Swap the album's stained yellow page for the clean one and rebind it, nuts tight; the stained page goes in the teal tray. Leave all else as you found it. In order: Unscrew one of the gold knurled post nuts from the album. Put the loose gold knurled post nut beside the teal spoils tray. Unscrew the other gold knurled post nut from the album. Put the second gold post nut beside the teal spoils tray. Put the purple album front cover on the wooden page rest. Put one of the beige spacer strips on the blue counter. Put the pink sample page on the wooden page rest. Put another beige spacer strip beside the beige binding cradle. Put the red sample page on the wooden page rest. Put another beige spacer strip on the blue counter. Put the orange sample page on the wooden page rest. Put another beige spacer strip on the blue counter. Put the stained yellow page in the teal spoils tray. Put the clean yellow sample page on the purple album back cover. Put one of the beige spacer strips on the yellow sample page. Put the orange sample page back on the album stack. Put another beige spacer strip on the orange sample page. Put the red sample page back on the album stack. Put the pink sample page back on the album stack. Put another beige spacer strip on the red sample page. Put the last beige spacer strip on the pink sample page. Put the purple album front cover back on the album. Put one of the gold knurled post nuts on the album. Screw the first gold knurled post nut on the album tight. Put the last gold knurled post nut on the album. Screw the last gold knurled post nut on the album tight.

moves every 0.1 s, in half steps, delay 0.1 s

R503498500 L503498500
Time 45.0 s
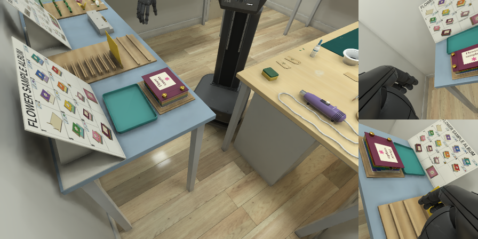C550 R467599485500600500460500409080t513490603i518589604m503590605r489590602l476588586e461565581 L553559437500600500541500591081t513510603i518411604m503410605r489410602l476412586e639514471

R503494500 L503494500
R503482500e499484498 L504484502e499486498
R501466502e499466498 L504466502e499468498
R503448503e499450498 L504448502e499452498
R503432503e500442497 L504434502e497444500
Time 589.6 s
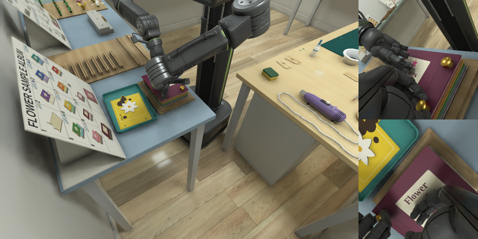C550 R486620406549521416489598518018t513524604i520555605m505554605r492534556l482533550e432582503 L487627385500600500512500401011t513474605i521450605m504451605r492466548l482466543e550556389

Lt499502500i499498500m500497500
Lt499504500i500495500m500495500
Lt500507500i500491500m501490500r500500502l501501502
Lt500504500i500490501m501490501r500499504l501501504
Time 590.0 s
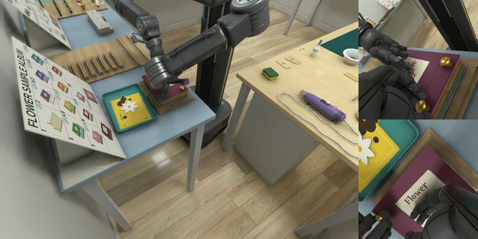C550 R486620406549521416489598518018t513524604i520555605m505554605r492534556l482533550e432582503 L487627385500600500511500401016t512477605i520448604m504448604r492466548l482466543e549555389

Li500490501m501491501r500500504
L500502503500494500500i500492501m501494501r500501503
L498500501500458500500i500493501r500501502l500500501
L498500501500416500500m501497501r500500502l500500501e570488490
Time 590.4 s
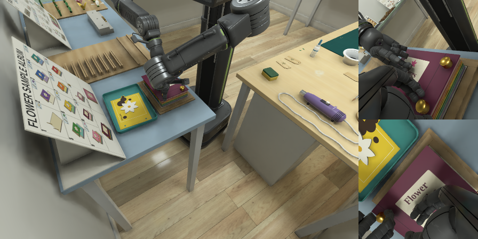C550 R486620406549521416489598518018t513524604i520555605m505554605r492534556l482533550e432582503 L487627385500600500513500401028t512480604i520439605m505439605r492467553l482467547e549555389

L498500501500384500500m501498501l500500501
Rm501509501 L500500500500368500500i500498501m500500501l500500501
L501500502501362502500i500500501m500501501r500500501l500500501e601466498
L501502502500364503500i500501500m499502501l500500501
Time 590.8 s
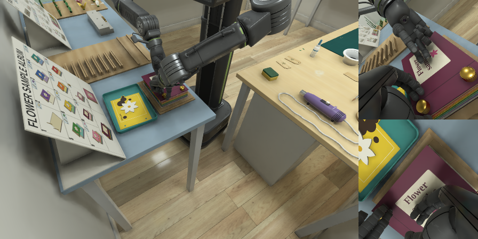C550 R486620406549521416489598518018t513524604i520555605m506555605r492534556l482533550e432582503 L487627385502600499567498426031t512480605i520436606m506438605r492467554l482467548e561553387

L500502503501388504500i500502500m499502500l500500501
Rm500509501 L498502504501414504500i500502500m499502500l500500501e513442502
L497502505501436504500i500502500m500502500
L498502501500446503500e466426503
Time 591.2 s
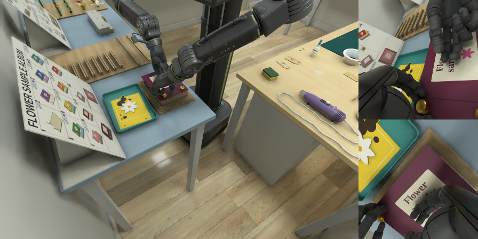C550 R486620406549521416489598518018t513524604i520555605m506555605r492534556l482533550e432582503 L487627385501600500597499477027t512480605i520440606m505440605r492467555l482467549e571545387

L503500503500450500500m500501500e469442503
Rm499509501 L504502507502444499500t501495500i500505500m500505500
L501502510502426499500m500501500
L498502501500410500500t501495500i500506500m500499500
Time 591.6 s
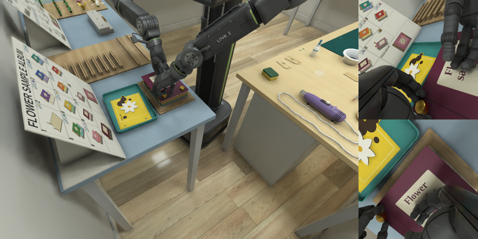C550 R486620406550521416489598518018t513524604i520555605m505555605r492534556l482533550e432582503 L487627386501600501600499506022t512478605i520443605m505444605r492467555l482467550e568536388

L499500493497422503500t501496500i500505500
Rm500509501 Lt501496500i500505500
Lt500496500i500505500
Rm501509501 L499500498498492501500t500495500i500505500
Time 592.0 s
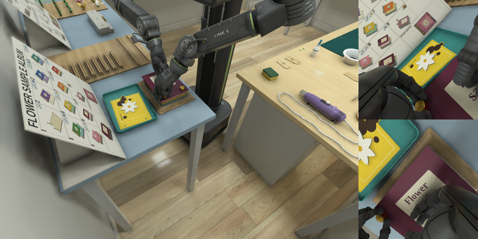C550 R486620406550521416489598518018t513524604i520555605m505555605r492534556l482533550e432582503 L487627386500600501591499543016t513474605i520449605m506442605r492467555l482467550e573546388

L498502501t500496499i499502500m500502500
L498504501500500500500t501489496i498505498m500506498r500499499l501500499
L498506501500518500500t502481492i498508496m499509497r500500497l501500498
L498506501500536500500t502480492i498509496m499508497e503498500
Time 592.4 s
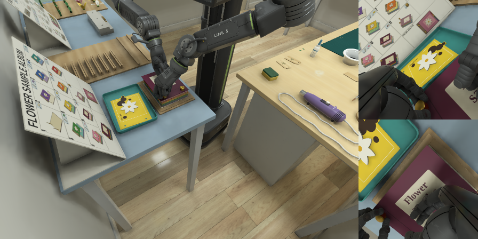C550 R486620406549521416489598518018t513524604i520555605m505555605r492534556l482533550e432582503 L487627386500600501591500542010t513471604i520452605m505446604r492466554l482467549e574547388

L500504500500552500500t502480492i499509496m500507497l500500498e506498500
L500502500500560500500r500500498l500500498e502494499
L500502497498562501500t501482493r500500498e502494499
L499502498498562501500t500483493m500508497r500500498l501499498e497506500
